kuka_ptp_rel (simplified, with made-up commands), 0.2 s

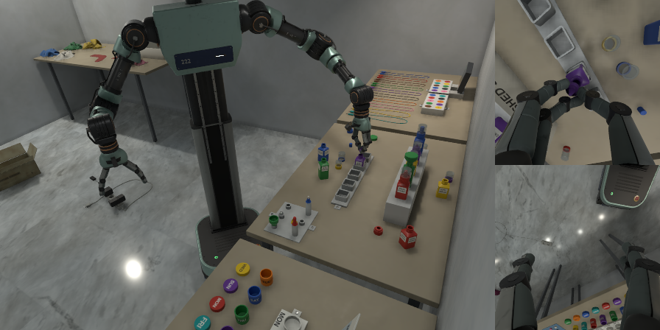R joints 0 37 109 39 -105 -90, 410 -386 222, 0 0 -100, -21 98 0, 126, tips 0 -75 146, 12 74 147, -12 74 147. L joints -21 60 81 63 -58 1, 342 591 110, 12 2 -99, -98 -18 -12, 0, tips 0 7 144, 12 -19 148, -12 3 140. Torso joints 901. Base. Camera 1466 -117 897, -82 15 -55, 24 97 -9

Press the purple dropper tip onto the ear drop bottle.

L: PTP_REL {A1 -0.04, A2 0.10, A3 0.22, A4 -0.01, A5 -0.07, A6 0.22}
L: SET_thumb({thumb_x 0.0, thumb_y 2.4, thumb_z 1.9})
L: SET_index({index_x 0.0, index_y -0.9, index_z 0.4})
